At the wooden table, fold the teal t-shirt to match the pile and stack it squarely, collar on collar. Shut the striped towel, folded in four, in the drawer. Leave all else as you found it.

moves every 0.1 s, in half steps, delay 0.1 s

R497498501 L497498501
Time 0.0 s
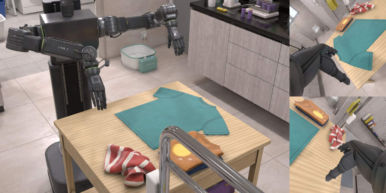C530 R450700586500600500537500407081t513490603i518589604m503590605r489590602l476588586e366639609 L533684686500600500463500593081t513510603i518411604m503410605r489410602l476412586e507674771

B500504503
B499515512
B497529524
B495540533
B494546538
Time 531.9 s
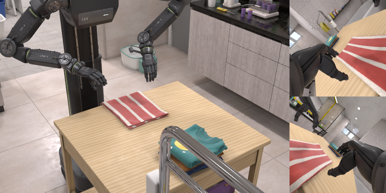C530 R443707635551581470570441459062t513502605i518577605m503577605r490578602l477578590e332674673 L500709657504597476486524596067t513500605i517420607m503421605r489420602l476419589e544622717

Li500509501
Lt499515499i500499498m500496500l501502501
hold
hold
Lt500508499l500499500
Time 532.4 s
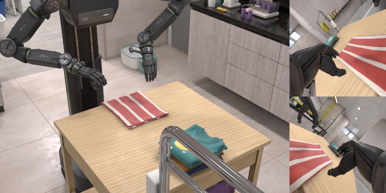C530 R443707635551581470570441459062t513502605i518577605m503577605r490578602l477578590e332674673 L500709657504597476486524596051t513487605i518424607m503424606r489420602l477420590e544622717

Le505520521
L497498501e511548551
Le514572580
Le510586593
Le502590596
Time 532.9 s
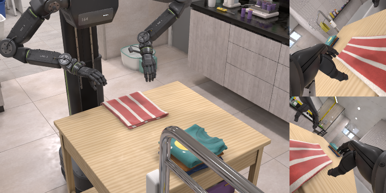C530 R443707635551581470570441459062t513502605i518577605m503577605r490578602l477578590e332674673 L499709657504597476486524596068t512501604i518421605m503420605r489420602l477420590e546628723

Le493588591
Le485586585
Le477582578
Le471580573
Le465578567
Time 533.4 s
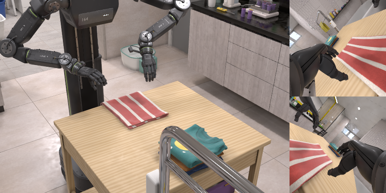C530 R443707635551581470570441459062t513502605i518577605m503577605r490578602l477578590e332674673 L499709657504597477486524596068t512501604i518421605m503420605r489420602l477420590e545645740

Le460578563
Le453578559
Le445578557
Le435580554
Le426582551
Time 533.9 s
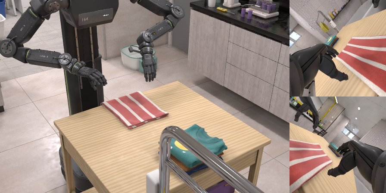C530 R443707635551581470570441459062t513502605i518577605m503577605r490578602l477578590e332674673 L499709657503597477486524596068t512501604i518421605m503420605r489420602l477420590e537660752

Le414586547
Le401586543
Le393584536
Le412562526
L503500504
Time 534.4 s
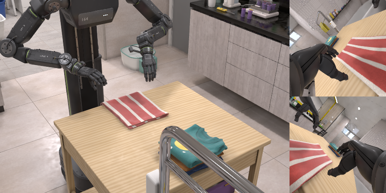C530 R443707635551581470570441459062t513502605i518577605m503577605r490578602l477578590e332674673 L499709657503597476486524596068t512501604i518421605m503420605r489420602l477420590e520677761

hold
hold
hold
hold
L496498512491500500500m500501500r500501500
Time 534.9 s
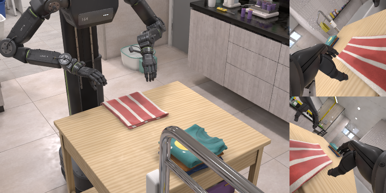C530 R443707635551581470570441459062t513502605i518577605m503577605r490578602l477578590e332674673 L500709658504597476486524596068t512501604i518421605m503420605r489420602l477420590e513681763

L495496522483500498500t500499500i500501500m500500499r500502500l500501500
L492496537472500497500t500494501i500503501m500501500
L492494545464500495500t500498500i500502500m500502500r500502500l500501500
L489494551458502494500t500495500i500503500
L490494553458502494500t500501500i500500499m500502500l500501501
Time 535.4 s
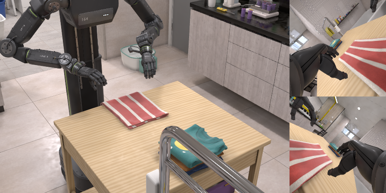C530 R443707635551581470570441459062t513502605i518577605m503577605r490578602l477578590e332674673 L499708662505592462486539591063t512497605i518423606m503422605r489422602l477421590e510680772

L489496551463502494500t500501500r500501500
L491496543469502495500i500499500
L494498529480502496500
hold
hold
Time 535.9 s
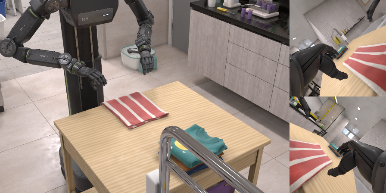C530 R443707635551581470570441459062t513502605i518577605m503577605r490578602l477578590e332674673 L497707670507582443489558581063t512498605i518423605m503423605r489423602l477422591e498677787

hold
hold
hold
R499504502 L499504502
R499516502e501518503 L499518502e497520501
R499534502e499536502 L500536500e497538501
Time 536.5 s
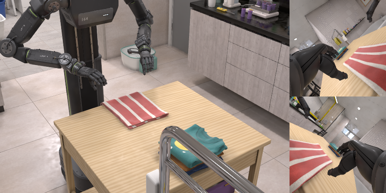C530 R443707635551581470570441459062t513502605i518577605m503577605r490578602l477578590e332674673 L497707670508581442490559580063t512498605i518423605m503423605r489423602l477422591e496676788

R500552500e501552503 L500552500e497552501
R500562500e503558504 L500560500e496558500
R500562500e503558504 L500562500e496558500
R500552500e499554497 L500552500e502554501
R499534502e497542494 L500534500e506542501
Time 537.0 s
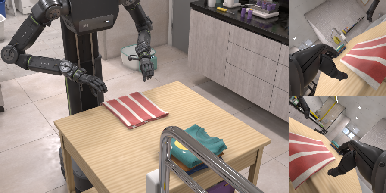C530 R443718635551581470570441459062t513502605i518577605m503577605r490578602l477578590e333684674 L497718670508581442489559580063t512498605i518423605m503423605r489423602l477422591e495686788

Le506526501
hold
R500502500 L499502502
hold
hold
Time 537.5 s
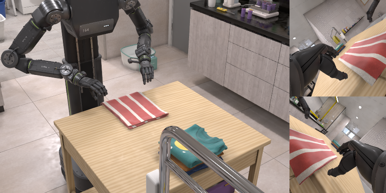C530 R443721635551581470570441459062t513502605i518577605m503577605r490578602l477578590e332689673 L497721670508581442490559580063t512498605i518423605m503423605r489423602l477422591e496691788

hold
R496500507499500497500 L496502507496500500500
R490502515497500494500 L490502515494500499500
R485502524496498491500 L485504524489502499500
R480504530493498487500 L480506530488502498500
R478508534491498486500 L477510535485504499500
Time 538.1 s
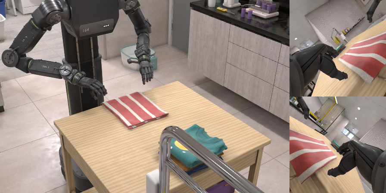C530 R442721636553579469568439460062t513502605i518577605m503577605r490578602l477578590e332689678 L496721672508579439490561578063t512498605i518423605m503423605r489423602l477422591e493691790

R476512537492496485500m500501500 L476512537483504498500m500499500r500499500l500499500
R477516540490496484500 L475516539479504498500
R477520540490496481500t500499500i500501500l500501500 L473520538479504498500t500501500
R480524537488498480500 L475522534476504499500
R482526534489498478500r500501500 L477524531476502499500i500499500
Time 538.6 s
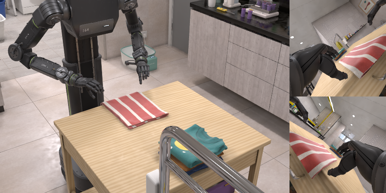C530 R438723643562571466562430466063t513502605i518577605m503577605r490578602l476579590e334690701 L491723679507571430493571570063t512498605i518423605m503423605r489422602l477422591e479689796

R488528527489498478500 L483528523474502498500
R493530521489498478500 L487530516474502498500e441514483
R500534513489498478500 L490532506476502499500e455520474
R503538511489498478500t500499500i500501500m500501500e548522516 L490534502476502499500t500501500m500499500r500499500l500498499e465524468
R505540507491498479500e538524497 L490536497479502498500e473526465
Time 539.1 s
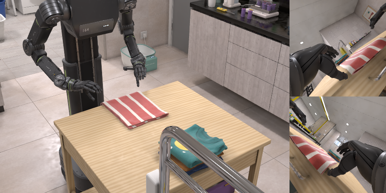C530 R436728649572558462551418473064t513501605i518578605m503577605r489578602l476579590e347692719 L488728683507557418495582557064t512499605i518422605m503422605r489422602l477422591e466690795

R505542507491498482500l500501500e528524485 L488536496480502499500e478526464
R506540505491498482500e525524479 L489534494482502500500l499498499
R508538506492498485500e521522477 L489532494485502499500
R507534504493498487500e518520478 L491528495487502500500
R507528504496500491500e513516480 L494524495489502499500e505516478
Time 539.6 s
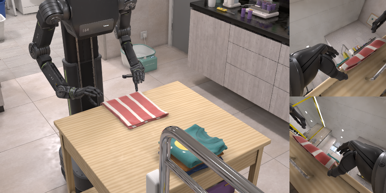C530 R437736650580545460540411479066t513500605i518578605m503578605r489578602l477579590e353696717 L486735682506545411497589545066t512500605i518422605m503422605r489421602l477423591e462695788

R509518500e508512481 L496516491e513512484
R514510494499500497500e502510479 L498508486496500500500e518510487
R519504490e502510479 L500502478
R525502486e504512475 L501500471
R529500484e503512472 L502500465
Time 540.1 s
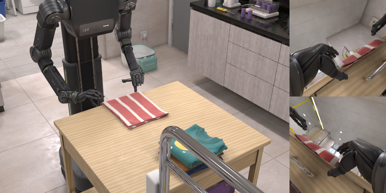C530 R440739650582540459536409481066t513500605i518578605m503578605r489578602l477579590e355699713 L485738680506540409497592540066t512500605i518422605m503422605r489421602l477423591e464698784

R533500484e502514467 L504500462
R534500482e504514466 L503500461
R533500484e507512470 L502500462e516514479
R528500485e507510474 L502500470e518510482
R522500489e505508478 L501500476e520508488
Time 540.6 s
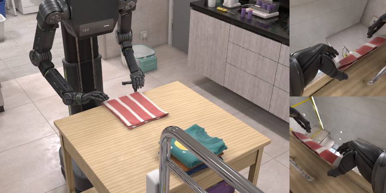C530 R446739647582540459536409481066t513500605i518578605m503578605r489578602l477579590e356702707 L485738673506540408497592540066t512500605i518422605m503422605r489421602l477423591e465701779

L501500485e513504493
R506500497 Le506502497
hold
hold
hold
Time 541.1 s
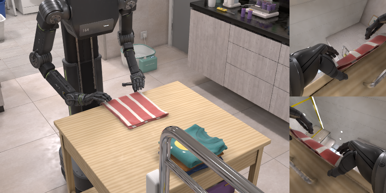C530 R449739645582541459536409481066t513500605i518578605m503578605r489578602l477579590e357703704 L486738669506540409497592540066t512500605i518422605m503422605r489421602l477423591e467702778

hold
hold
R501500498 L501500498
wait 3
R498496499t500502500i500498500m500498500r500498500l500499500 L500496500t500498500i500502500m500502500r500502500l500499500
R497490501t500504500m500499500r500496500l500497501 L499494502t501497500m500501500r500504500l500501500
R497488501t500502500i500498500m500498500r500498500 L498494504t501490500i500506500m500503500
R496486503t500505500i500495500m500495500r500496500l500498500 L497494505t500497500m500505500r500504500l500503501
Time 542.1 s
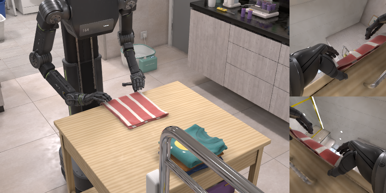C530 R449739645582541459536409481063t513502605i518577605m503577605r490577602l477576591e356703704 L486737669506540409497592540063t512498605i518423605m503423605r489423602l477423591e468702778

R497486501t500502500i500499500m500498500r500496500l500499500 L500494504t500497500m500505500r500503500
R497488501t500506500i500497500m500499500r500495500l500499500 L500494504t500496500i500503500m500502500r500507500l500506500
R497492501t500501500i500498500m500498500r500498500l499502499 L500494504t500499500m500502500r500502500l500502500
R496494503t500504500i500495500m500495500r500496500l499500499 Lt500499500m500501500r500505500l499504500
R496494503t500504500i500495500m500495500l499501499 L498496504t500492500i500505500m500504500r500505500l499504500
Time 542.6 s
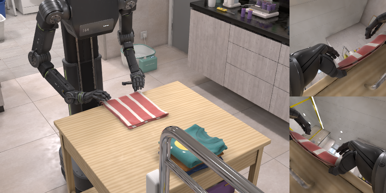C530 R449736645582541459536409481054t513507605i518573605m503574605r490571602l478570593e355702705 L486736670506540409497592540050t513491605i518430605m503427605r489430602l477429592e467701779

Ri500495500m500495500r500495500l499501499 Lt500497500m500505500l500504500
R497496501t500504500i500495500m500495500l499502498 L501496503t500496500i500504500m500505500
R497496501t500504500i500495500m500495500r500495500l499500498 L501496503t500496500i500504500m500505500r500503500l500503500
R497496501t500504500i500495500m500495500l500503499 L501496503m500505500
R497496501t500504500i500495500m500495500r500495500l500507499 Lt500495499i500503500m500502500r500505500l500505500
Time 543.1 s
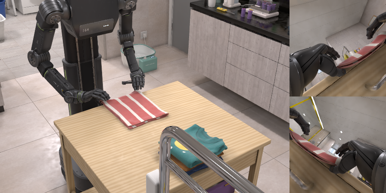C530 R448736646582541459536409481041t513512605i518565605m504566605r490565602l477568592e354701705 L485735671506540409497592540039t513486605i518435605m503434605r490435602l477434592e467701780

R497498501t500504500i500496500m500496500 L500498504t500489498i500507499m500503499r500506500l500505500
R497498501t500504500m500497500 Lt500498500i500503500m500504500r500502500l500502500
Rt500505499i500497499r500495500l500499500 Lt500495499i500503500m500503500r500503500l500503500
Rt500501500i500499500r500499500l500497500 Lt500503501i500499501m500501501r500499500l500499500
Rt500504500i500498500m500499500r500496500l500492500 Lt500498500i500502500m500501500r500503500l500503500
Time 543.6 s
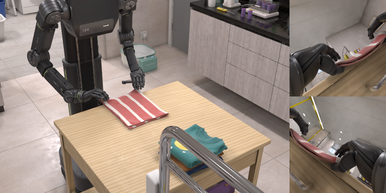C530 R448735646582541459536409481029t513518604i518559605m504560605r490559602l477575592e354701706 L485735671506540409497592540026t513479604i518441605m503439605r490441602l477439592e467701780

Rt500509498i500495499m500497499r500496500l500488500 Lt500492498i500505499m500502499r500504500l500504500
R497500501t499500500i500501500m500499500r500499500l500497500 L499498502t500499500i500502500m500501500r500502500l500502500
Rt500506499i500497500m500497500r500497500l500496500 Lt500503500m500502500r500499500l500499500
Rt500498501i500501501m500499501r500501500 L499500502t500503501i500501500r500501500l500500499
Rt500501500m500499500r500498500l500492500 Li500501500m499500500r500504500l500504500
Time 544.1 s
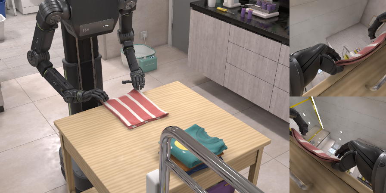C530 R447735646582541459536409481022t513523604i518557605m504558605r490555602l477565592e353701706 L485735672506540409497592540022t513476604i518443605m504441605r490444602l477442592e467700781

R499502502t500507498i500496499m500498499r500497500l500490500 L499502502t500493499i500504499m500501500
R497502501t500502501i500496500m500496500r500498500l500497500 L501502503t500497500i500503500m500505500r500502500l500502500
R497502501t500503500i500498500m500499500r500497500l500495500 L501502503t500497500i500504500m500505500r500502500l500502500
R497502501t500497501m500499500 L501504503t500498501m500505500l500502500
R497504501t500499500r500498500l500495500 Lt500501500i500501500m501500500r500504500l500504500
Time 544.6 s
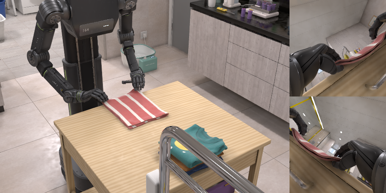C530 R447735646582541459536409481014t513527604i517553605m504554605r490553602l477557592e353701706 L485735672506540409497592540016t513474604i518447605m503445605r490447602l477445592e467700781

Rt500505499i500497500m500498500r500497500l500496500 L499502502t500494498i500503499m500502499r500504500l500505500
Rt500501500i500498500r500498500 Lt500496500i500504500m500505500r500504500l500505500
Rt500503500i500495500m500496500r500495500l500494500 Lt500498501m500504501r500505500l500505500
Rt500502501i500495500m500496500r500495500l500494500 Lt500499501i500503500m500504500r500505500l500506500
Ri500495500m500496500r500495500l500494500 Lt500496500i500505500m500505500r500505500l500506500
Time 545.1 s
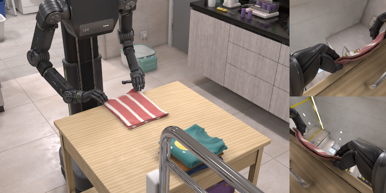C530 R447736646582541459536409481011t513528604i518551605m504552605r490548602l476549592e353701706 L485736672506540409497592540007t513470604i518451605m503450605r489453602l476452592e467700781

Rt500504500i500495500m500495500r500494500l501494500 Lt500495500i500505500m500506500r500506500l501506500
Rt500505500i500494500m500495500r500494500l501495500 Lt500495500i500506500m500506500r500506500
Rt500506500i500494500m500495500r500494499 Lt500493499i500507498m500507499
Rt500507499i500492498m500494499 Lt500497499i500508498m500508499
Rt500504499i500492498m500493499 Lt500490497i499506498m500504498
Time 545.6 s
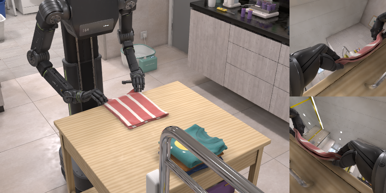C530 R447736646582541459536409481005t513529606i518546607m504547606r489542603l477541592e353701706 L485736672506540409497592540004t513471606i518454606m503455607r489461603l477460592e467700781

Ri500496499m500492499 Lt501481494i499510497m501506497
Ri499497499m500492498 Lt502472490i498513495m501507495
R500502500t501515496i499493497m500496497 Lt502471488i498514494m501509495
Rt502523492i498488495m501494495
Rt503529489i498485494m501492495
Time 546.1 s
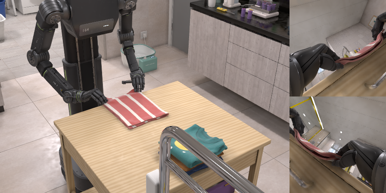C530 R447736646582540459536409482004t512528606i518544606m503544607r489541603l477540592e353701706 L485736672506540409497592540002t513470606i518456606m503455607r489462603l477460592e467700781

Lt501472488m501510495
Rt503527489 Li493512495
hold
Li496514494
hold
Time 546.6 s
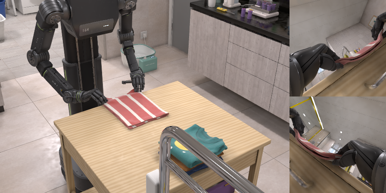C530 R446736647582540459536409482002t512530606i519544606m503546607r489541603l477540592e353701706 L485736672506540409497592540002t512470606i515456606m504455607r489462603l477460592e467700781

hold
R501496498502500501500 L501496498502500501500
R501492498504500502500 L502492496504500502500
R501488498505500503500 L504486497505500503500
R502484496505500503500 L505482496505500503500
R503480495504500505500 L503480495506500505500
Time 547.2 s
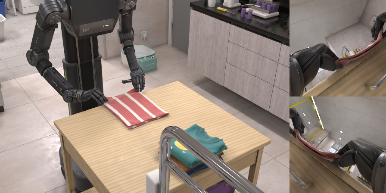C530 R447735646582542460537409480002t512530606i519543606m503546607r489540603l477540592e352700706 L485735672506541409497591541002t512470606i514456606m504456607r489462603l477460592e467700782

R503478495506500505500 L504478493506500505500
R504476493508500506500 L504478493506500505500
R504476493509500505500 L506478492509500505500
R506476492511500506500 L507476490511500506500
R508476489511500506500 L508474489511500506500
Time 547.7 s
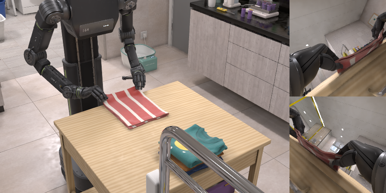C530 R447731645580547462540412476002t512530606i519543606m503545607r489539602l477540592e349699705 L486731671504546411494589546002t512470606i514456606m504456607r489462603l477460592e469699784

R509474487511500508500 L507472486511500508500
R510472485511500508500 L508472484511500508500
R511472483513500509500 L511472483513500509500
R512470481515500510500 L511472483515500510500
R513470480517500511500 L512470481517500511500
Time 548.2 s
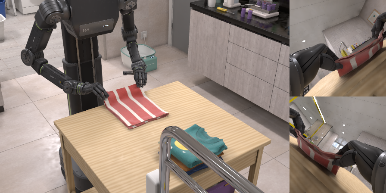C530 R449726643577554466545416469002t512530606i519543606m503545607r489539602l477540592e346698702 L488726668501553415489584553002t512470606i514456606m504456607r489462603l477460592e473698785

R513468480517500511500t503528488 L513468480517500511500
R513468480519500512500 L514466478519500512500
R514468478519500512500 L515466476520500513500
R516466474520500513500 L517466475520500513500
R517468473522500514500 L518468474521500516500
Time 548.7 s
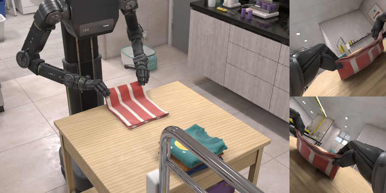C530 R452720639573563473551424459002t512530606i519543606m503545607r489539602l477540592e343698693 L491720664497563423483576563002t511470606i514456606m504456607r489462603l477460592e483697785

R517468473524500515500 L518468474521500516500
R517470473523500517500 L519470472523500517500
R518470474523500517500 L518470471526500516500
R519472472525500517500 L518472471526500516500
R519472472526500516500 L518472471526500516500
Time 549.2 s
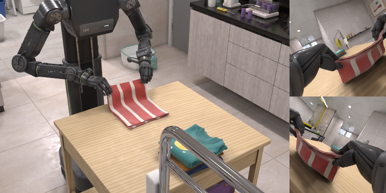C530 R455714634565574484558437448002t512530606i519543606m503545607r489539602l477540592e342697677 L494714659489573433475563573001t511470606i514456606m504456607r489462603l477460592e497697780

R518472471526500516500 L519472472526500516500
R518474471526500518500 L520472470526500518500e577482443
R519476469526500518500 L520474470526500518500
R519478469526500518500i497486494 L520478470527502517500
R519482469526500518500 L520482470527502517500
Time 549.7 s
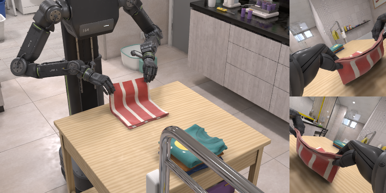C530 R459710628556583498564455438002t512530606i519542606m503545607r489539602l477540592e347696660 L498709653480582447468546583001t511470606i514456606m504456607r489462603l477460592e511694769

R519486469526500518500 L520488470527502517500
R520492470526498518500 L521492468526500518500
R521498468527498517500i495487494 L521498468526500518500
R521502468527498517500 L522502466526500518500
R521506468527500517500 L522506466527502517500
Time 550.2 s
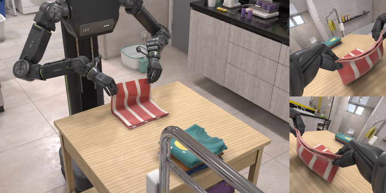C530 R463708622545588514569475432001t512529606i520541605m503545606r489539602l477540592e355693647 L502708647469588463464525590001t511470606i514456606m504456606r489462603l477460592e521691757

R521508468526500518500m501491496 L522508466527502517500
R521510468525500517500 L521510468526500516500
R521512468525500517500 L521512468526500516500
R521514468525500517500 L519514467525500517500
R519516467523500517500 L519516467524500515500
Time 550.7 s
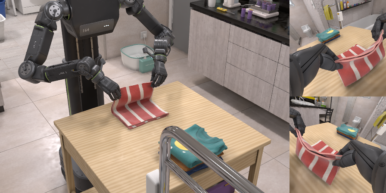C530 R467710616536589529571495430001t511529606i518541605m502544606r489539602l477540592e364691639 L506710641459589478463506593001t511470606i514457606m504456606r489462603l477460592e525689744

R520518470524500515500 L519518467524500515500
R519520472524500515500 L521518468524500515500
R519522472524500515500 L520520470522500514500
R519524472521500516500e546478468 L520522470522500514500
R519526472519500515500e544470464 L518524471520500513500
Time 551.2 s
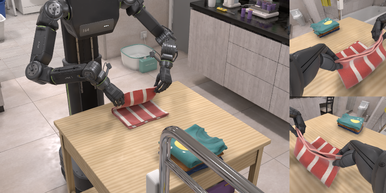C530 R471714610525585546570516431001t511529606i518541605m502544606r489539602l477540592e374689633 L510714634448586495464484592001t511470606i514457606m504456606r489462603l477460592e526687733

R518526471519502515500e544472469 L518526471520500513500e501482442
R517526473519502512500e546478477 L517528473520500513500e506474445
R516526474519500512500e548478478 L516528474519498512500e504474446
R515526476517500511500e547476479 L517526475517498511500e501474446
R514524478517500511500e547474479 L517522477518498509500e497476446
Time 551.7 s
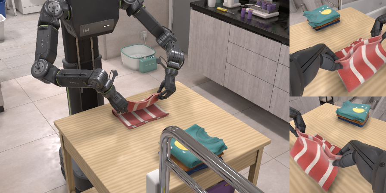C530 R475720604517580558568533434001t510529606i518541605m502543606r489539602l477540592e383684628 L513719629440580507467468589001t511470606i514457606m504456606r489462603l477460592e526684722

R514520478515500510500e548474482 L514520478516500508500e497474446
R513518480513500509500e547474484 L513518480514500507500e496474448
R512516481513500509500e546474486 L512516481513500509500e495474450
R509514482511502508500e545476487 L511514483511500508500e494474452
R510512485511502508500 L510512485512500507500e491474452
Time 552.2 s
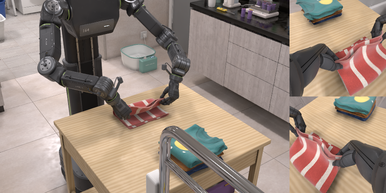C530 R478724600511574566566545439001t510529606i518541605m502543606r489539602l477540592e392679624 L516724624435574515469456584001t511470606i514457606m504457606r489462603l477460592e526679712

R507512486510500507500 L509510487511500506500e490474454
R507510490508500506500 L508510489509500505500
R505508491506500505500 L507508490507500504500
R505504496504500505500 L503506495505500503500
L501502498
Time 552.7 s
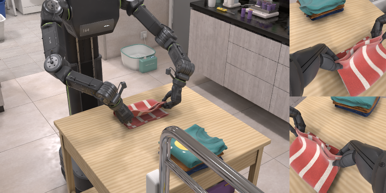C530 R479727597508570571563551442001t510529606i518541605m502543606r489539602l477540592e399676623 L518726622432570520471449581001t511470606i514457606m504457606r489462603l477460592e524675704

hold
hold
hold
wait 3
R495498504e500494496 L498496504
L497496505
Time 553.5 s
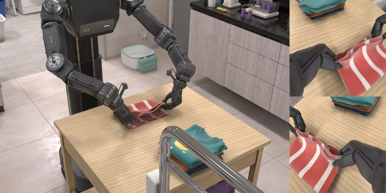C530 R480727597507569572562553443001t510529606i518541605m502543606r489539602l477540592e401675623 L519727621431569521472447580001t511470606i514457606m504457606r489462603l477460592e523674703

hold
hold
hold
hold
R500500500502500501500 L500500500504500502500
R501500498505500503500 L501502498505500503500
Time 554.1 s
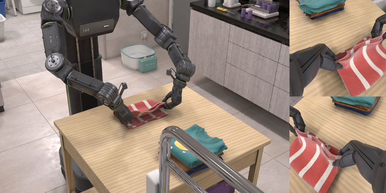C530 R479727597507569572562553443001t510529606i518541605m502543606r489539602l477540592e400675623 L519727621431569521472447580001t511470606i514457606m504457606r489462603l477460592e523674703

R504504497507500504500 L502504496507500504500
R504506497508500506500 L503504495507500504500
R502506496506500505500 L502504496507500504500
R501504498506500505500 L501504498507500504500
R497500501t504523491i499492496m501496497r500502500l499502500 L499500502t504478492i503510496m500505497r500497500l499497500
